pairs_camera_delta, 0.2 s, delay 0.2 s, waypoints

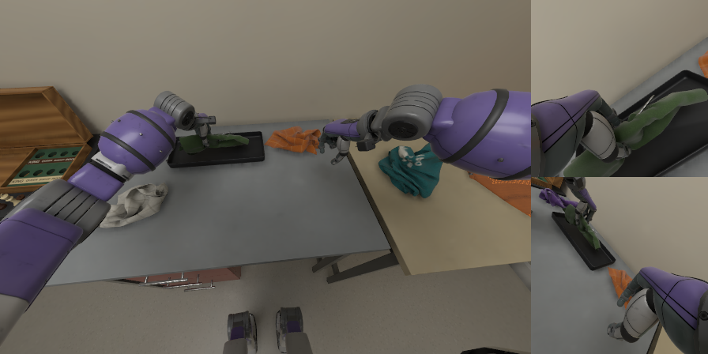R 180 -63 508, 0 58 82, -50 -71 50, 19, tips 15 23 124, 15 71 125, 6 44 75, -10 40 66. L -214 -138 653, 0 57 82, 9 82 -57, 13, tips 15 -27 125, 21 -56 126, 3 -54 126, -13 -48 122. Base. Head -5 55. Camera 1341, 0 -57 -82

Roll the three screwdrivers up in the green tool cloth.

R: position x=-1 y=+1 z=-1 grip=+1 thumb thumb_x=+0 thumb_y=+0 thumb_z=+0 index index_x=+0 index_y=+0 index_z=+0 middle middle_x=+0 middle_y=+0 middle_z=+0 ring ring_x=+0 ring_y=+0 ring_z=-1 | L: position x=+40 y=+46 z=-57 rotation rx=+0.0 ry=-0.7 rz=-0.2 grip=-12 thumb thumb_x=+1 thumb_y=-17 thumb_z=-4 index index_x=-1 index_y=+10 index_z=-3 middle middle_x=+1 middle_y=+6 middle_z=-3 ring ring_x=+1 ring_y=+1 ring_z=+0 | base forward=+0 left=+1 turn_left=+0.0
